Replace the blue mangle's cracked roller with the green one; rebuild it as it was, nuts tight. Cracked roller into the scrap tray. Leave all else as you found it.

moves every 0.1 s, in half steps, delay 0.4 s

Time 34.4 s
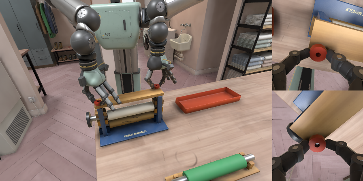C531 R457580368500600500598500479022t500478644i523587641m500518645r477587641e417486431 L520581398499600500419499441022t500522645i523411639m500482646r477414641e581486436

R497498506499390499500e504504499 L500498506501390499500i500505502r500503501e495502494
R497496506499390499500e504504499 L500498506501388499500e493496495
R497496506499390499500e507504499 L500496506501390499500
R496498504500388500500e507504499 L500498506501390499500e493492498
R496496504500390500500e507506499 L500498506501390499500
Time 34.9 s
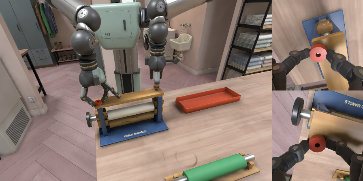C531 R457580368500600501568499574022t500479644i523585643m500518645r477585643e417485431 L520581398500600500509500400022t500522645i523418643m500482646r477421644e581488435

R496498504499392499500e503508497 L500496506501390499500e496500496
R496498504499392499500e504504499 L500496506501392499500
R494496503499392499500e506506497 L500498506500392500500
R494496503500390500500e507506499 L500498506500390500500e497494500
R496496501500390500500e508504500 L500496506501390499500
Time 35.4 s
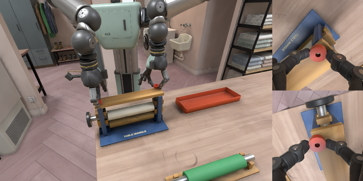C531 R457580369500600501480499598022t500479644i523585643m500518645r477585643e417485431 L520581397500600500586500449022t500521645i523421644m500482646r477422645e580487435

R496498501499390499500e507506499 L497496506501390499500e496500496
R496498501499392499500e504504499 L497498506500392500500
R496496501499392499500e507502499 L498496504500392500500
R499496501499390499500 L498496504500390500500
R499498501499396499500 L498498504501396499500i500501501m500526489
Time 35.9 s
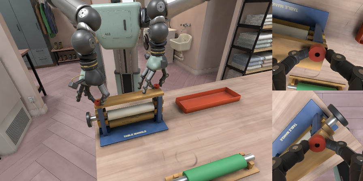C531 R457580369499600500403499523022t500478644i523585643m500518645r477585643e417485432 L520581397500600500582500557022t500520644i523421644m500481646r477422645e580487435

R499496501500436500500 L497496503500436500500e500504497
L497498503500478500500
R499498501500496500500
hold
L497496503500500500500
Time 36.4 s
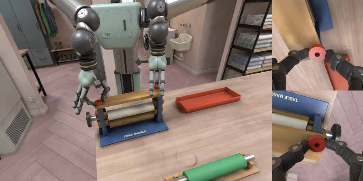C531 R457579369500600500426500433022t500478644i523585643m500518645r477585643e419481433 L520581398500600500499500600022t500520644i523421645m500481646r477422645e581490435

hold
R499498501499502499500t500512496m500483494 Lt500487496m500520492
R497496503499508499500t500504499m500494499 L497496503500506500500t500496499m500507498
R497496503500516500500t500499500m500501500 L497496503500514500500t500501500m500499500
R499496501500524500500 L497496503500524500500
R500496503500536500500 L497496503500536500500
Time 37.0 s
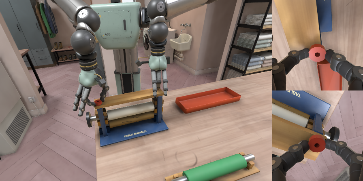C531 R457580368499600500429500430022t500478644i523585643m500518645r477585643e419481433 L520581398500600500495500600022t500520645i523422645m500481647r477422645e581489435

R498498504500566500500t500499500m500501500e495528488 L497496503500566500500t500500499m500500499e494492500
R497500506500594500500t500497500m500503500 L497498503500594500500t500502499m500498499
R495500507500606500500t500496500m500504500 L497498503500606500500t500506500i500492496m500495500r500492496e493488498
R497498506501608501500 L497498503499608501500t500507500i500486492m500495500r500486493
R498498504501608501500t500499500i500504497r500504497 L498498504499610501500t500504500i500482488m500497500r500486492
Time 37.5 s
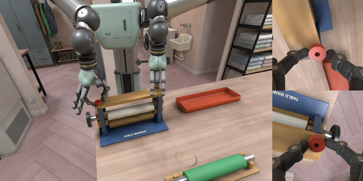C531 R457579368500600500413500450026t500476645i523585643m500520646r477585643e417484432 L520581398500600500520500598027t500523645i523422645m500478647r477422645e581489435

R500500506501608501500i500509494m500502500r500509494e505522493 L501498504500610500500i500487491r500487491e492488500
R498500504499610501500i500510493r500510493e506510497 L498498504500610500500i500489492r500488491
R498498504499608501500t500499500i500511492r500511492e507506499 L496498504497608500500
R497498506500608500500i500510492m500501500r500510492e506508497 L497498503497608500500i500495496
R498498504500610500500e509506497 L498498504500610500500r500498498
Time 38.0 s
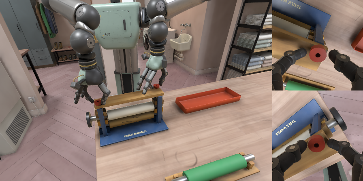C531 R457579368500600500412500547033t500473645i523586641m500524646r477586641e415491429 L520581398500600500594500535037t500528645i523408637m500473647r477409638e580486436

R498500504500610500500i500505496e509504497 L498498504500610500500
R498500504501608501500r500502498e511502500 L500498503499608501500i500499499r500499499
R498498504501610501500e508504500 L500498503499608501500
R500498503499610501500r500501499e507506499 L500498503499610499500
R497498503499608501500e507506499 L497498503499608499500e496504493
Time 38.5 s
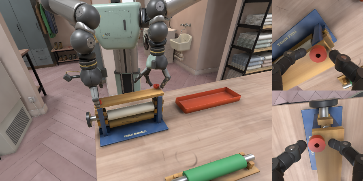C531 R457579369500600500485500599035t500472645i523600631m500525646r477600631e415491429 L520581398500600500584500446037t500528645i523398630m500473646r477398630e579483436

R497498503500610500500e507504499 L497498503500610500500
R499498501500608500500e509508497 L500498503499610501500
R499500501500610500500e506510497 L499498501499610501500
R498500504500608500500e506506497 L500498503500608500500e500512494
R496498504500608503500e508502500 L499498501500608500500
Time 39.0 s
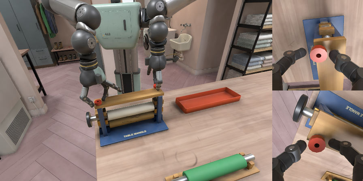C531 R457579369500600500577500563036t500472645i523603629m500526646r477602629e415491429 L520581398500600500496500400037t500528645i523398629m500473646r477397629e578481437

R496498504500610503500e506502500 L500500503499608501500
R497498503500610500500e504504499 L499498501497610500500
R497498503500608500500e504506499 L497498503497610500500e500510494
R496498504500610500500t500501500e504506499 L497496503500610500500t500499500m500501500
R498500504499610501500t500505500m500496500e503510497 L500500503500608500500t500496500m500505500
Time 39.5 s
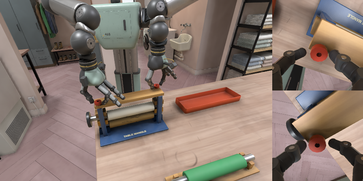C531 R457579368500600500590500456036t500472645i523603629m500526646r477602629e415491429 L521581398500600501408500462037t500528645i523398629m500473646r477397629e578480437

R497500503499604501500t500508500m500493500e506508497 L497498500499604501500t500492500m500508500
R496500504500588500500t500510500m500490500 L497498503499588501500t500489500m500510500
R497498506500558500500t500504499i500499501m500495499r500499501 L497498503500558500500t500498500i500501501m500504499r500501501
R498498504500490500500t500508497i500497503m500489496r500495504 L498500504499490499500t500494498i500504504m500511496r500504504
R500500503500424500500t500513494i500494505m500480491r500494505 L500500503500424500500t500488495i500506505m500520491r500506505
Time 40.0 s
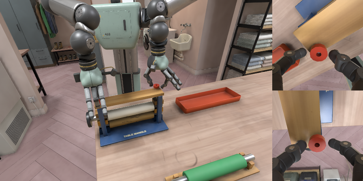C531 R457580368500600500508500400032t500474645i523603629m500524646r477602629e415492429 L521581398500600500420500560033t500527645i523398629m500476646r477397629e578480437

R500498503499396499500t500515494i500492506m500479491r500494505e517476506 L500498503500396500500t500485494i500506505m500524490r500506505
R500496503499390499500t500517494i500494505m500477491r500494505 L498498504501390499500i500506505m500522490r500506505
R500496503500390497500i500494505r500493505 L498498504501390499500t500484494i500506505m500523490r500506505
R500498503501390499500i500493505r500493505 L498498504500390500500i500507505r500507505
R500498506499392499500i500495504r500493504e513490505 L498496504500392500500e502508496
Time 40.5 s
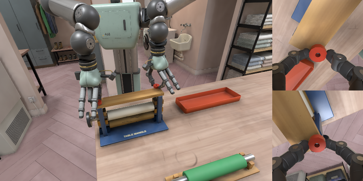C531 R457580368500600500511500401022t500479644i523599633m500518645r477598633e415490429 L520581398499600500418500557022t500521644i523402633m500482646r477402633e579481437

R500496506499392499500i500497502m500477490r500493504e507496502 L498498504501392499500
R500498506500390500500i500497502r500493504e506504500 L498498504501390499500i500504502r500504502
R498498507500390500500r500493504e507504499 L498496504501388499500
R498496507501392499500e504506499 L500498503500392500500i500505503r500505503
R497498506501392499500e507506499 L500498506500392500500i500505503r500505503
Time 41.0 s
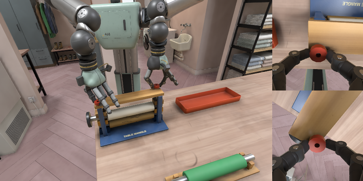C531 R457580368500600500591500459021t500479644i523590640m500518646r477588640e417485431 L520581398500600500409500459021t500521644i523411640m500482645r477410639e580485436

R497498506500392500500e507506499 L500496506501390499500
R497496506499392499500e504506499 L500498503501392499500e492498494
R495498507499390499500e504504499 L498498504501392499500e490490495
R494498505499388499500e506504497 L500496506501388499500
R496498504500390500500e507504499 L500498506501388499500
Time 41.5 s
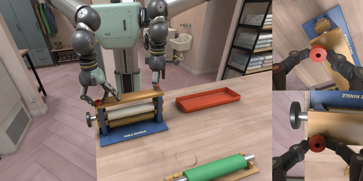C531 R457580368500600501587499550021t500479644i523587641m500518646r477580644e417485431 L520581398499600500479500402021t500521644i523416643m500482646r477416643e581487436

R496496504500392500500e507506499 L500498506501390499500
R494496505500390500500e506506497 L500498506501390499500e494498497
R494498503499390499500e504506499 L498498504501390499500e493490498
R494498503499390499500e504504499 L500498506501390499500
R494496503499392499500e506506497 L500496506500392500500
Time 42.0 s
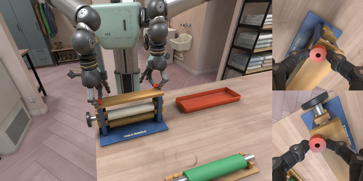C531 R457580369500600500491500600021t500479644i523587641m500518646r477580645e417485431 L520581398500600500580500440021t500521644i523418644m500482646r477418644e581488435

R496498501500392500500e506504500 L498498504500392500500
R496498501500390500500e508504500 L498498504501390499500e493492498
R496496501499390499500e507506499 L498496504501390499500e493486498
R496496501499390499500e506506497 L498498504501390499500
R497498500499390499500 L498498504500390500500
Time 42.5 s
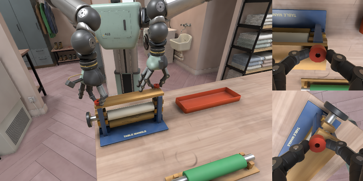C531 R457580369500600500410500543021t500479644i523587641m500518646r477580645e417485431 L520581397500600500592500539021t500521644i523418644m500482646r477418644e581488435

R497498500499396499500 L498496504500396500500
R499496501500434500500 L498498504500434500500e496504496
R499498501500478500500
hold
L498498504500500500500
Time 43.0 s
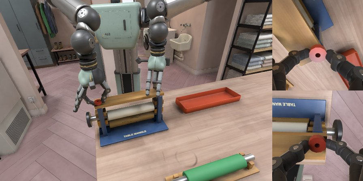C531 R457580369500600500417500445021t500479645i523587641m500518646r477580645e418482433 L520581397500600500514500599021t500521644i523418644m500482646r477418644e581489435

hold
Rt500512496m500482493 L498498504500502500500t500488496m500518493
R499496501500508500500t500504499m500494498 L497498503500508500500t500496499m500506498
R499496501500516500500t500499500m500501500 L497496503500514500500t500501500m500500501
R499498501499524499500 L497496503500522500500m500499500
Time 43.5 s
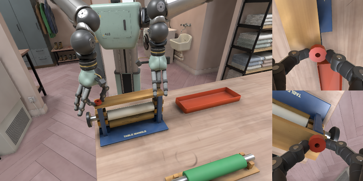C531 R457579369500600500429500430021t500479645i523587641m500518646r477580645e419482433 L520581397500600500495500600021t500521644i523418644m500482646r477418644e581488435

R499498501499536499500 L497498503500536500500t500501500
R497498503500566500500t500500499m500501500 L497498503500566500500t500501500m500500499
R497498503501596501500t500497500m500503500 L497498503500594500500t500503500m500498500e493488498
R497498506501606501500t500495500i500505497m500506500r500507496 L497498503500606500500t500505500m500497500
R497500506499610501500t500495500i500508494r500513492 L498498504499610501500m500497500
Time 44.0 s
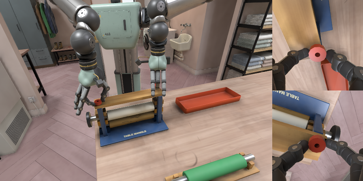C531 R457579368500600500417500444025t500477645i523587641m500520646r477580645e418483432 L520581398500600500513500599026t500522644i523418644m500479647r477418644e581488435

R497500506499608501500t500497500i500511492r500517489 L498498504499608501500t500502500i500497499m500497500r500497499e493488501
R498498507501610501500t500499500i500510492r500513491 L498498504497612500500t500501500i500489493r500489493
R497498506501610501500i500508493r500510492e510516496 L497496503499610499500i500486490r500486490
R498498504500608500500r500506495e509506497 L498498504500608500500i500489492r500489492
R500498503499608501500i500504496e508502500 L498498504500608500500t500501500i500491493
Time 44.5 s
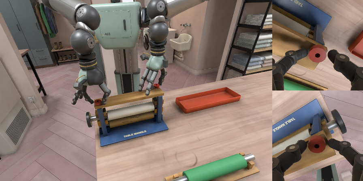C531 R457579368500600499407500537036t500472645i523594636m500526646r477591638e415490430 L520581398499600500589500546034t500527645i523417644m500475646r477417643e580485436

R498500504499608501500i500504496r500502498e510502499 L498498504499608501500r500493495
R498498504500608500500e510502499 L497498503499608501500
R498498504500610500500r500501499e507506499 L500498503499610499500i500495496r500496497
R498498504500608500500e509508497 L499498501499608499500i500495496e497506494
R498498504500608500500i500504496e509506497 L498498504500608500500r500496496
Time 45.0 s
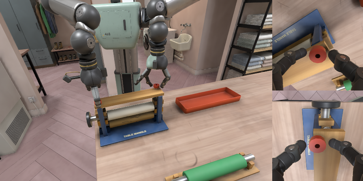C531 R457579368499600500474500597037t500472645i523598633m500526646r477601630e415491429 L520581398500600500589500455035t500527645i523405636m500474646r477404635e579482436

R499498501500608500500e511504498 L500498503499608501500i500496497r500496497
R499500501500610500500e510502499 L500496503499610501500i500496496
R498498504500608500500e507504499 L498498504500610500500i500496496e500510494
R497498506500608500500i500504496e507508496 L497498503499608499500
R497500503501610501500e507506499 L499500501499608501500
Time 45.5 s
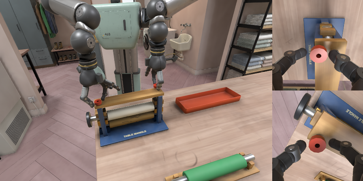C531 R457579368500600500577500564037t500472645i523598633m500526646r477602629e415491429 L520581398500600500496500400036t500528645i523402633m500474646r477399631e578481437

R496500501500608503500e508504500 L499498501499608501500
R497498503499610501500e506506497 L500498503500612500500e500510494
R498496504500610500500e504504499 L499496501499612499500
R497498503500608500500i500504496e507504499 L499498501499608501500
R497498503499610501500t500502500i500505495m500499500e506504500 L497498503499608501500t500499500m500501500
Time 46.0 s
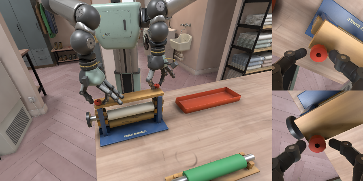C531 R457579368500600500594500467037t500472645i523597634m500526646r477602629e416491429 L520581398500600500413500451036t500528645i523398629m500474646r477398629e578480437

R497498506499610501500t500505500m500496500 L497498503500610500500t500495500m500505500e500510494
R496498504500606500500t500508500m500492500e503510497 L497498503499606499500t500492500m500508500
R497500503500588500500t500510500m500490500 L499500501499588501500t500490500
R497500503500560500500t500505499i500504496m500494499r500499501 L499498501499560501500t500495499i500501501m500508498r500501501
R498500504500490500500t500511496i500502499m500486494r500496504 L500498503500490500500t500489496i500504504m500518493r500505504
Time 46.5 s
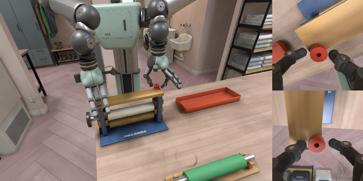C531 R457579368500600500518500402034t500473645i523598634m500525646r477602629e415492429 L520580398500600500415500552033t500527645i523398629m500475646r477398629e578481437

R500500503500426500500t500518492i500498501m500476488r500494505e514482506 L500498503501426499500t500482492i500506505m500528486r500506505
R500498503499396499500t500519492i500495503m500473487r500494505 L500498503501396499500t500481492i500506505m500529486r500506505
R500496503499390499500t500521491i500494505m500472487r500494505 L498498504500390500500t500479491i500506505m500530485r500506505
R500496503499392499500i500493504r500494505 L498498504500390500500i500506505m500529486r500506505
R498496504500388500500i500493504r500493505 L500498503501388499500i500507505r500507505e496502496
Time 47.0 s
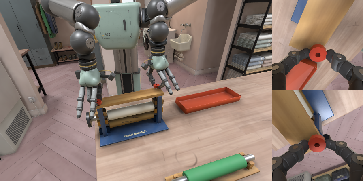C531 R457580368500600500501500400022t500478645i523598634m500518645r477600632e415492429 L520581397500600500425500566022t500521645i523400632m500482646r477401632e579482437

R498496504500390500500i500493504e515488505 L500496503501390499500r500506504
R498498504501392499500i500493504e510500502 L498496504500390497500
R498498504501392499500i500493504r500496503e503506500 L500498506500392497500i500504502r500504502
R498496504499390499500i500493504r500495503e506506497 L500498506500392500500i500505503r500504502
R497496506499390499500i500495503r500497502e504502499 L500498506500390500500
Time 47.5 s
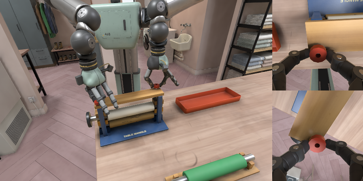C531 R457579368500600500587500451021t500479644i523587640m500518645r477590639e417485431 L520581398500600500405500468021t500521644i523410639m500482646r477410640e580484436

R497496506500392500500t500520492m500471486r500500499e507506499 L498498504501390499500i500505503r500504502
R497498506500390500500r500499500e507506499 L498496504501390499500r500504502
R497498506500390500500e507504499 L498496504501390499500e497502497
R497496506500392500500r500495503e506506497 L498498504500392500500i500501500r500504502e496498498
R497496506499392499500 L498498504500392500500
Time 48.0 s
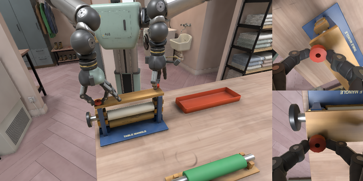C531 R457579368500600500591500540021t500480644i523579645m500518646r477585642e417485431 L520581398500600500469500405021t500521644i523415642m500482646r477415642e581487436

R496498504500390497500e506502500 L498496504501390499500e493492498
R496496504500390500500e506508497 L498496504501390499500i500502501e490486498
R496496504500390500500e506510497 L498498504501390499500
R494498503499390499500e506506497 L498498504500388500500
R494496503499390499500e504504499 L498496504500390500500
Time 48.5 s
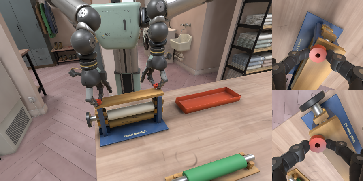C531 R457579368500600500501500600021t500480644i523578645m500518646r477581644e417484432 L520581398500600500574500433021t500521644i523418644m500482646r477421645e581487435

R494496503499390499500e507504499 L498496504501392499500e494492497
R494498503500392500500e507506499 L498498504501392499500e492488500
R496496501499392499500e506508497 L498496504500392500500
R496496501499392499500e506504497 L500496503500392500500
R496498501499392499500e508498500 L500498503501390499500
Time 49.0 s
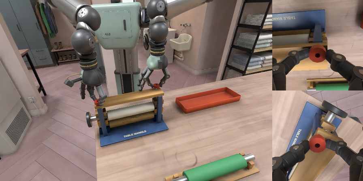C531 R457579369500600500414500551021t500480644i523578645m500518646r477581645e417485432 L520581397500600500596500530021t500520644i523420645m500482646r477421645e580487435

R497496500499392499500 L500498503501390499500
R497496500499396499500 L500496503500396500500e500510497
R497494500500436500500 L500494503500436500500
R499490501500478500500 L499490501500478500500e494488500
hold
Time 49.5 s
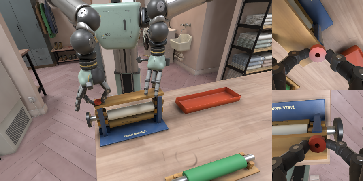C531 R457579369500600500407500463021t500479644i523578645m500518645r477581645e417484432 L520581397500600500533500594021t500520644i523420645m500481646r477421645e581488435

hold
hold
R498498504500500500500 L498498504500500500500
hold
hold
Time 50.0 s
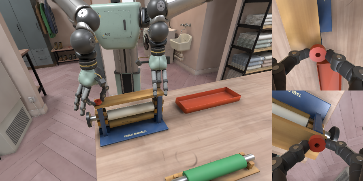C531 R457579368500600500429500430021t500479645i523578645m500518645r477581645e419481433 L520580397500600500495500600021t500521644i523421645m500482646r477421645e581488435

hold
R498498504
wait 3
Rt500520492i500500499m500473487r500500499 Lt500481492i500501500m500529487r500501500
R499494501499506499500t500510497m500486495 L500494503500508500500t500491497m500514495
R499490501499516499500t500499500i500501500m500499500r500501500 L500490503500516500500t500501500i500499500m500501500r500499500
R499490501500524500500i500501500m500501500r500501500 L499490501499524499500i500499500m500499500r500499500
R499492501499536501500 L497492503499536499500
R498496504499566501500t500500499m500500499 L497496503499566501500t500500499m500500499
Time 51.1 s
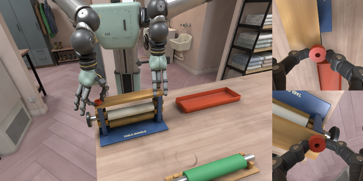C531 R457579369500600500429500430021t500479645i523578645m500518645r477580644e419481433 L520580397500600500495500600021t500521644i523421645m500482646r477422645e581488435

R497500503500594500500t500499499m500501499 L497498503499594501500t500501499m500499499e494490500
R496500504500606500500t500496500i500503499m500504500r500503499 L497500503500606500500t500505500i500497499m500495500r500497498
R496500504500608500500t500495500i500513493m500505500r500512493 L497500503500608500500t500506500i500488493m500494500r500488493
R497500506501608501500i500514492m500505500r500515490 L497498506500608500500i500484490r500483490e492488500
R498500507501608501500t500498500i500512492m500503500r500513491 L498498504500610500500t500502500i500486491m500498500
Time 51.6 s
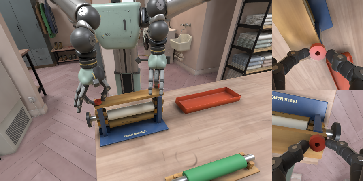C531 R457578368500600500409499457026t500477645i523579645m500520646r477581644e418482432 L520579397500600500528500596026t500523645i523420645m500479647r477421645e581487436

R500498506499610501500i500510493m500501501r500511491e503518494 L498498504500610500500i500489491r500489492
R498500504499610501500i500509493r500507494e509508497 L498500504499608501500i500495496
R498498504500608500500i500508494r500504496e510504499 L498498504499610501500i500496497r500496496e490486501
R498498504500610500500r500503498e509508497 L498498504497610500500r500496497
R498498504500610500500e510508496 L497498503497608500500i500496496
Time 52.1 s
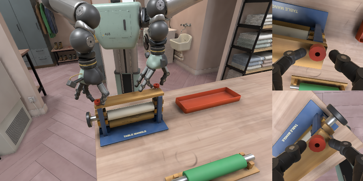C531 R457578369500600500423500563036t500472645i523593637m500526646r477596635e415490429 L520580398500600501599500515037t500528644i523404635m500473646r477404635e579483436

R498500504500610500500r500504496e509506497 L497498503500610500500
R497500503501606501500i500501499e510502499 L500498503500608500500i500496496r500496496e497510494
R497500503501608501500r500502498e511502500 L500498503499608501500i500496496r500497497
R500498503499608501500e509506497 L500500503499608501500i500496496
R501498504499608501500e506508497 L500498503499608499500r500498498
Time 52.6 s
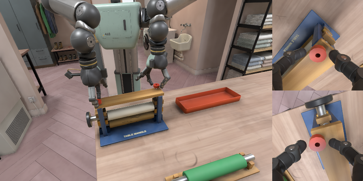C531 R457578369500600500516500599036t500472645i523602630m500526647r477600631e415491429 L520580398500600500563500423037t500528644i523401633m500473646r477400632e578479437

R497500506500610500500e506506497 L498498504499610499500e499512493
R494500503500610500500e507504499 L497498503499610501500r500496497
R496500501500610500500e506508497 L499500501499610501500i500496496
R500498503500608500500e509506497 L499498501497610500500r500498498
R498498504500608500500e507504499 L498498504499608499500i500494494e499510493
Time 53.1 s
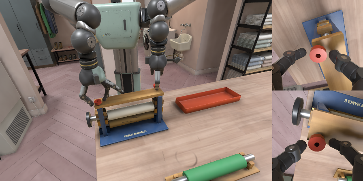C531 R458579368500600500593500538036t500472645i523602629m500526647r477603629e416491429 L521580398500600500466500406037t500528644i523402633m500473646r477400632e578480437

R496498504499610501500e507502499 L500498503500610500500
R496500504499610501500e506504497 L499500501500608500500
R497500503500610500500t500501500m500498500e506508497 L497498500499610501500i500496497m500501500
R497500503500608500500t500505500m500494500e506508497 L497498503499608501500t500496500m500505500e499508496
R496498504500604500500t500508500m500491500 L497498503499604499500t500493500m500508500
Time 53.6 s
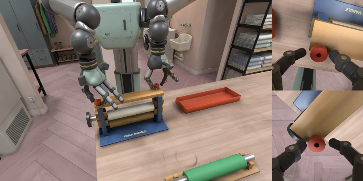C531 R457579368500600500579500439036t500472645i523603629m500526647r477603629e415491429 L520580398500600500402500481037t500528644i523402633m500473646r477398629e579481437

R497498506500590500500t500510500m500495500 L500500503499590499500t500490500m500510500
R497500503500560500500t500499500m500494500 L499498501500560500500t500498500m500504499
R497500503500490500500t500503499m500493498 L497498503500490500500t500493498i500503502m500512496r500504503
R500498503500424500500t500511496i500495504m500481493r500496504e517482506 L500498503500424500500t500486494i500506505m500523489r500506505
R501498504500394500500t500520492i500494505m500473486r500494505 L500498503500394500500t500481492i500506505m500528486r500506505
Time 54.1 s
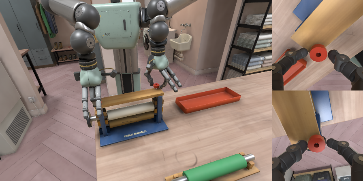C531 R457579368500600500491500400026t500476645i523603629m500520647r477603629e414494428 L521580397500600500432500573028t500524644i523398630m500479646r477398629e578480437

R501498504499392499500t500521491i500494505m500470484r500494505 L498496504500392500500i500506505r500506505
R500498506500390497500t500522491i500494505m500470484r500494505 L498496504500390500500t500479492i500506505m500528487r500506505
R500496506499392499500i500494505m500470485r500494505 L498496504500392500500i500507505r500507505e497502497
R500496506499392499500t500521492i500493505r500493505 L498496504501392499500i500507504r500507504
R500496506500392500500i500493504r500494504e514492503 L500496503501392499500r500505503e495502494
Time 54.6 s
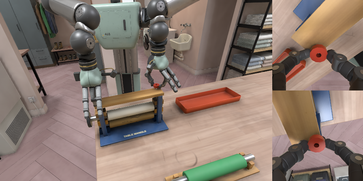C531 R457579368500600500532500405021t500478644i523598633m500517646r477598633e416490430 L521581398500600500408500538022t500522644i523403634m500483645r477403634e580484436

R498496504500392500500e510504499 L500498503500392500500i500505503r500506503
R497496506501392499500i500494503r500495503 L500496503499392499500i500507504r500507504
R497496506501390499500i500493504r500495503e506504500 L500496503501388499500
R497498506499390499500e506506497 L500498503501390499500r500505503
R497498506499390499500i500494503m500469484r500496502e504504499 L500496503501388499500
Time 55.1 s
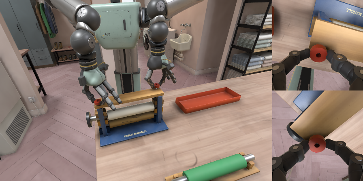C531 R457579368500600500598500479021t500479644i523588640m500517646r477590639e417485431 L520580398500600500419500441021t500522644i523413640m500483645r477412640e580485436

R497496506500390500500e506506497 L500496503500388500500i500503501e496504498
R496496504500392500500e506508497 L500498503500392500500e494498497
R496496504499392499500t500520492i500498501r500497501e504504499 L501498504501392499500
R496496504499390499500e504504499 L501496504501390499500e492490497
R496496504500390500500e507506499 L500496503501390499500
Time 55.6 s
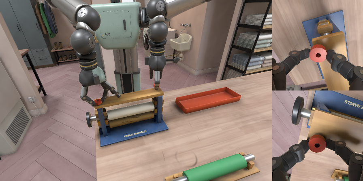C531 R457579368500600500574499567021t500479644i523581644m500518646r477584642e417485431 L520580398500600500501500400021t500521644i523419644m500482646r477420645e581488435

R494498503500392500500r500497501e507504499 L500498503501392499500e494500497
R494496503499392499500e504504499 L500498506501390499500
R496496501499390499500e504504499 L498496504500388497500
R496498501499390499500e507504499 L498498504501390499500e496494498
R496498501499390499500e507504499 L498498504500390500500
